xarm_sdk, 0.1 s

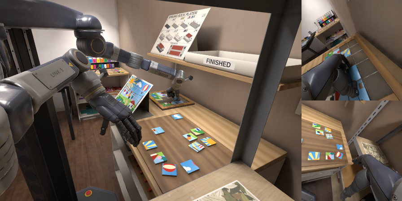R 343 -81 174, 0 0 -100, 100 0 0, 96, tips 15 -12 123, 21 106 124, 4 106 125, -13 107 122, -28 104 102. L 436 648 16, 14 11 -98, 62 -78 0, 30, tips 16 -14 109, 17 -74 108, 6 -44 64, -10 -41 57, -22 -41 52. Base. Camera 535 -444 458, -23 89 -39, 97 26 1
right.set_servo_cartesian([343.0, -80.6, 174.4, -179.9, 0.0, 90.0])
right.set_gripper_position(850)
right.move_thumb(15.0, -12.0, 123.1)
right.move_index(21.1, 105.7, 124.2)
right.move_middle(3.9, 106.3, 125.3)
right.move_ring(-12.5, 106.7, 121.6)
right.move_little(-28.1, 104.4, 102.2)
left.set_servo_cartesian([436.5, 648.5, 15.8, 179.7, -10.1, 38.6])
left.set_gripper_position(268)
left.move_thumb(15.6, -14.2, 108.8)
left.move_index(16.5, -74.4, 107.6)
left.move_middle(6.3, -44.5, 64.0)
left.move_ring(-9.7, -41.5, 57.5)
left.move_little(-21.8, -41.4, 51.8)
base.move(0.0, 0.0, 0.0)

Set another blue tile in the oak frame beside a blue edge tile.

right.set_servo_cartesian([343.3, -80.0, 174.4, -179.9, 0.0, 90.0])
left.set_servo_cartesian([435.8, 648.1, 14.7, 180.0, -10.0, 38.6])
left.set_gripper_position(253)
left.move_thumb(15.7, -14.2, 109.8)
left.move_index(16.6, -73.4, 107.6)
left.move_middle(6.3, -44.6, 64.0)
left.move_ring(-9.7, -41.6, 57.4)
left.move_little(-21.2, -40.5, 52.3)
base.move(0.0, -0.2, 0.0)
